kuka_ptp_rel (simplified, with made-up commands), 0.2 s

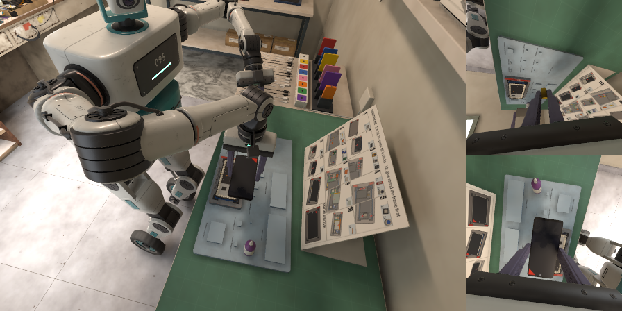R joints 113 25 -113 99 -72 76 -33, 450 -97 933, 1 -1 -100, -98 -19 0, 72. L joints 89 79 -96 134 -96 40 1, 421 159 943, 41 -58 -71, 81 58 0, 16. Torso joints 333. Base. Camera 530 -505 1505, -18 62 -77, 93 35 6

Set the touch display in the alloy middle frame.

R: PTP_REL {A1 0.16, A2 -2.11, A3 0.45, A4 6.39, A5 -1.21, A6 -2.35, A7 8.27}
R: GRIP(68.0)
L: PTP_REL {A1 -0.07, A2 -0.02, A3 -0.04, A4 0.02, A5 -0.14, A6 -0.06, A7 0.07}
L: GRIP(9.7)
